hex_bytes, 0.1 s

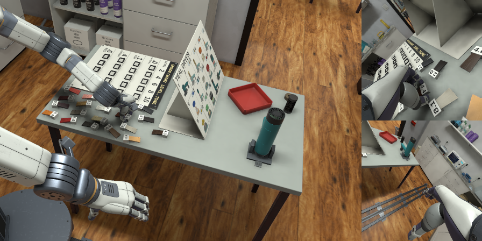R -81 740 398, 0 100 0, 96 0 27, 96, tips 15 -12 123, 21 106 124, 4 106 125, -13 107 122, -28 104 102. L -124 1008 966, 0 100 0, -44 0 -90, 19, tips 15 -23 124, 15 -70 125, 6 -44 74, -10 -40 66, -21 -39 60. Base. Camera 1827, 7 72 69, 100 -9 0

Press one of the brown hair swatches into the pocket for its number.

800800800800800800000800800800800800800800800800800800800800800800800800800800800800DE1800800800800800800800800800800800800800800800800800800
